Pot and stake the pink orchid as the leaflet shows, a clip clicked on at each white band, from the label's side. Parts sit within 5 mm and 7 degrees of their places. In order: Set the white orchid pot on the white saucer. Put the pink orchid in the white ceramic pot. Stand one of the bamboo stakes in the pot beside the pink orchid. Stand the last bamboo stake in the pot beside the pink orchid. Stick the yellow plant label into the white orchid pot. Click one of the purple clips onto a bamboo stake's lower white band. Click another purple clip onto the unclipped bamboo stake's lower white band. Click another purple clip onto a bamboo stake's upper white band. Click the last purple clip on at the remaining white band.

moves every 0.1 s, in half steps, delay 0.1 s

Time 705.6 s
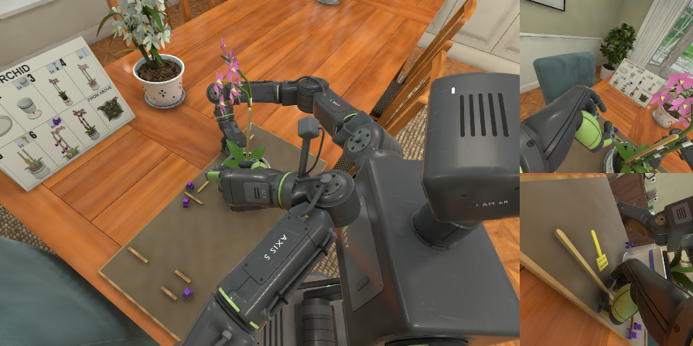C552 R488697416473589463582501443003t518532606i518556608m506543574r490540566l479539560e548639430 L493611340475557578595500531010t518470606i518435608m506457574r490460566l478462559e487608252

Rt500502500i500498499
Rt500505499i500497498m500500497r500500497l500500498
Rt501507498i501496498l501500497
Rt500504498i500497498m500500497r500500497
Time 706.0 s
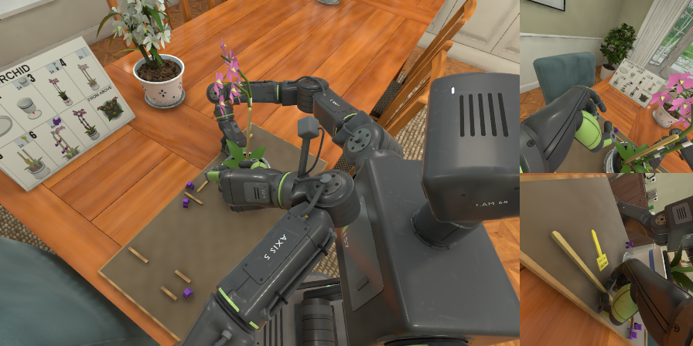C552 R488697416473589463582501443000t518533606i519553607m506544574r490540566l479539559e548640430 L493611340475557578595500531010t518470606i518435608m506457574r490460566l478462559e487608252

Rt500502499i500498499m500500497r500500497l501500497
Rm500500497r500500497
R502502498500502500500m500500497r500500497l500500498
Rm500500497r500501498l500501498
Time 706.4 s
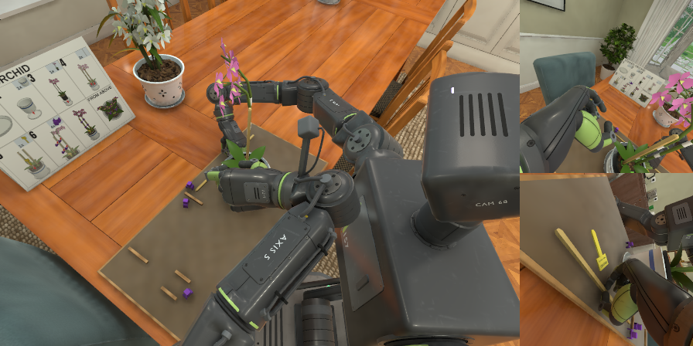C552 R488697416473589463582501443000t518535606i519553607m506544569r490540561l479539556e548640430 L493611340475557578595500531010t518470606i518435608m506457574r490460566l478462559e487608252

Rt500502499i501497499
Rr500501499
Ri501496498m500501499r499501499l500501499
Rt500503499m500501498r499501498
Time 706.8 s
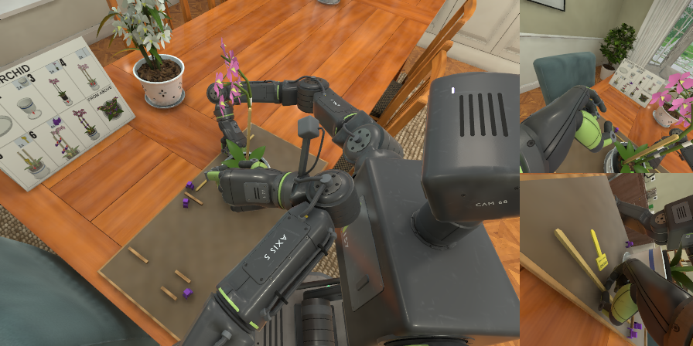C552 R488697415473589463582501442000t518535606i519553607m506544567r490541559l479540554e548639430 L493611340475557578595500531010t518470606i518435608m506457574r490460566l478462559e487608252

Rt500504498l500501498
Ri500495497m500500498r500501498
Rm500500498r500501498
Rt500505498i501494497l500500499
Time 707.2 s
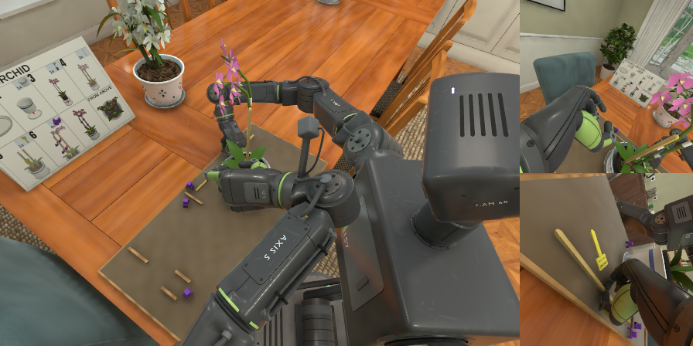C552 R488697415473589463582501442000t518535606i519553607m506545564r490542557l478542552e548639430 L493611340475557578595500531010t518470606i518435608m506457574r490460566l478462559e487608252

Rr500501499l501499501
hold
hold
Rl501499501
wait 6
R502488498
R500472498
R500452500
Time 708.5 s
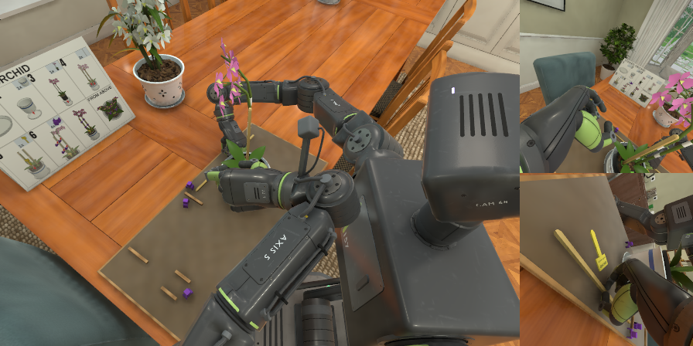C552 R488696415473589463582501442000t517535606i519552608m506545563r490543556l479540553e548639430 L493611340475557578595500531010t518470606i518435608m506457574r490460566l478462559e487608252

R502442498
R502448498
R502466498
R502484500
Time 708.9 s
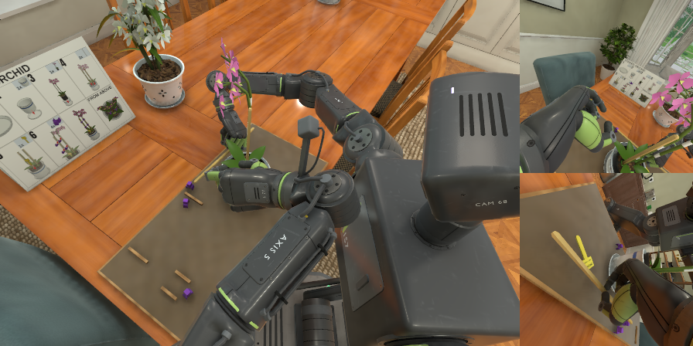C552 R488686415473589463582501442000t517535606i519552608m506545563r490543556l479540553e549635432 L493611340475557578595500531010t518470606i518435608m506457574r490460566l478462559e487608252

hold
hold
R502502498502500500500
hold
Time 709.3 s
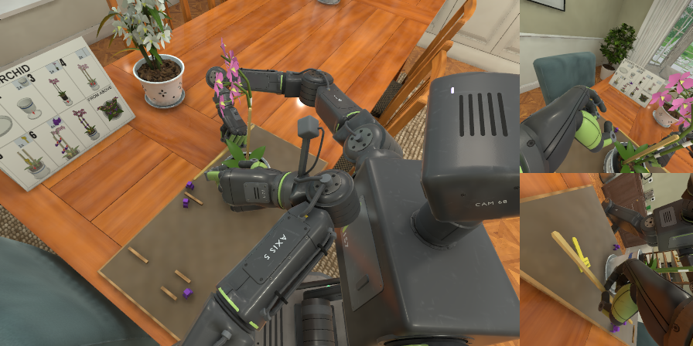C552 R488683415473589463582501442000t517535606i519552608m506545563r490543556l479540553e550635432 L493611340475557578595500531010t518470606i518435608m506457574r490460566l478462559e487608252

hold
R502500498
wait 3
R502500500
R500498500
R500498500
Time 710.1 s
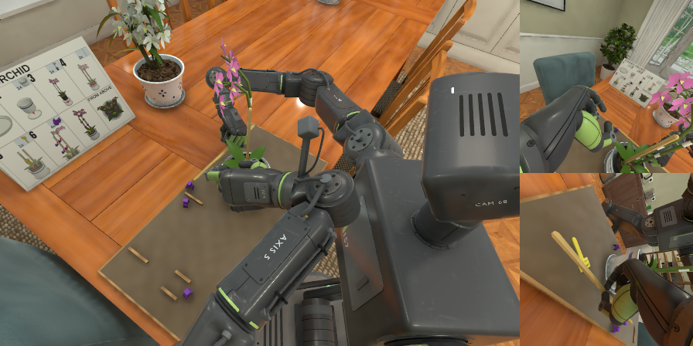C552 R488683415473589464582501443000t517535606i519552608m506545563r490543556l479540553e550635432 L493611340475557578595500531010t518470606i518435608m506457574r490460566l478462559e487608252

hold
hold
R491484508493512497500
R480468516489528494500
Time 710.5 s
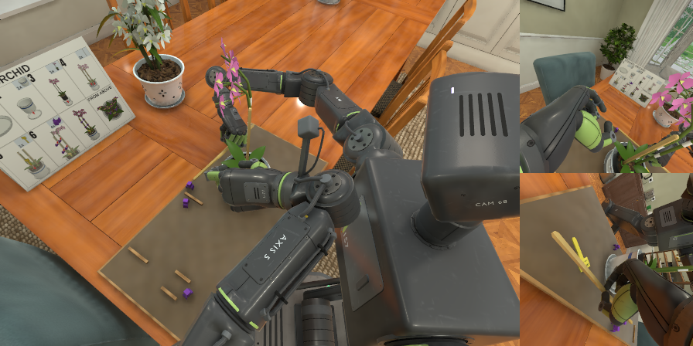C552 R488683416473589463581501442000t517535606i519552608m506545563r490543556l479540553e549635432 L493611340475557578595500531010t518470606i518435608m506457574r490460566l478462559e487608252

R473454519484538491500
R471444519479544485500
R472440515476544482500
R475438510476544480500
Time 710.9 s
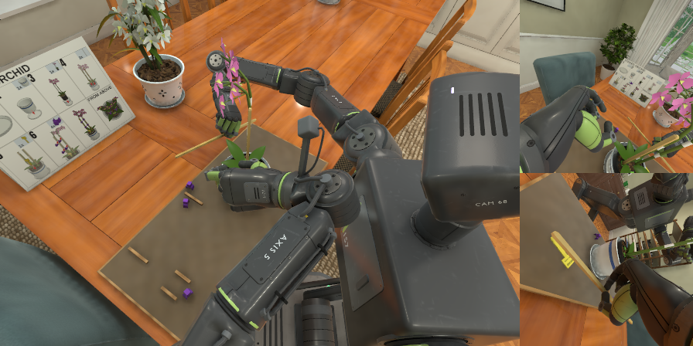C552 R481672420469586460560485422000t517535606i519552608m506545563r490543556l479540553e546635431 L493611340475557578595500531010t518470606i518435608m506457574r490460566l478462559e487608252

R481440505476540478500
R488440500473538474500
R493440493473536472500
R496440490474536468500
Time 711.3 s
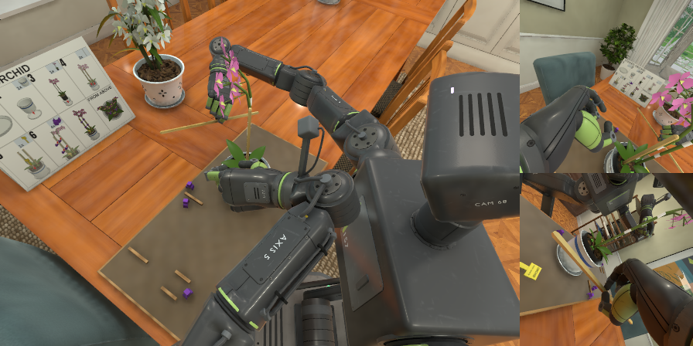C552 R477659421471583452531461413000t517535606i519552608m506545563r490543556l479540553e543634430 L493611340475557578595500531010t518470606i518435608m506457574r490460566l478462559e487608252

R504442487474534466500e522478512
R507444483473532464500
R513444479475530462500
R515448479475528462500
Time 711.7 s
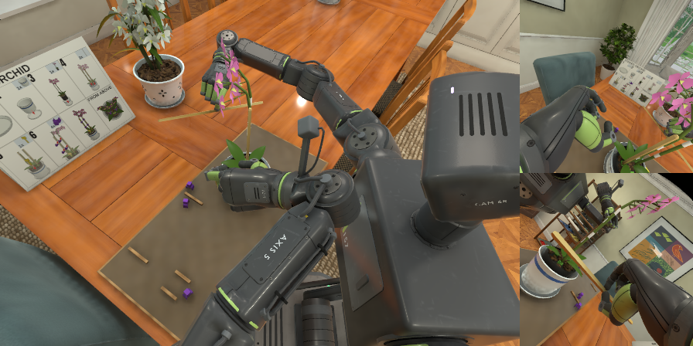C552 R477646418479579442497440420000t517535606i519552608m506545563r490543556l479540553e548631432 L493611340475557578595500531010t518470606i518435608m506457574r490460566l478462559e487608252

R519450478477526459500
R521452478477526459500
R519464482482520469500e542474507
R516478489490514479500e527496503 Le501492506
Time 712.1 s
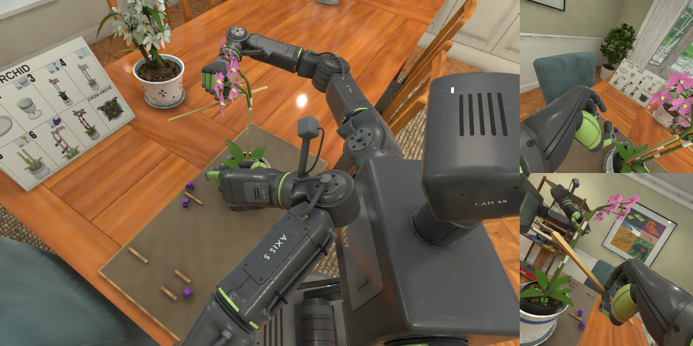C552 R481635414488572432464433435000t517535606i519552608m506545563r490543556l479540553e558624435 L493611340475557578595500531010t518470606i518435608m506457574r490460566l478462559e487608252

R513484494493510483500e522504500
R513486494491510483500e522506500
R513486494491510483500e518508501
R519480491490514479500e522530498
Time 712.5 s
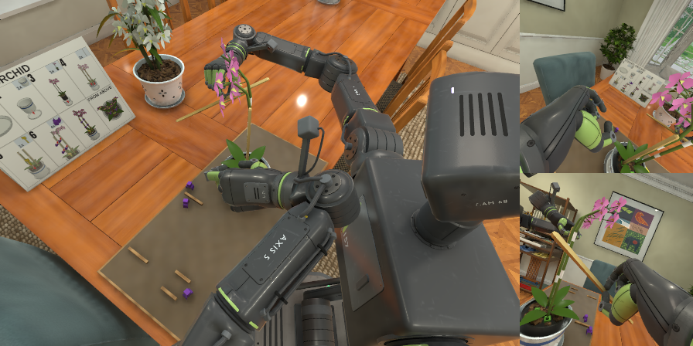C552 R483631412492569428451434443000t517535606i519552608m506545563r490543556l479540553e563624435 L493611340475557578595500531010t518470606i518435608m506457574r490460566l478462559e487609252

R522470488489518471500e525548494
R527464489488522466500
R529460489485524460500
R532458488484526456500
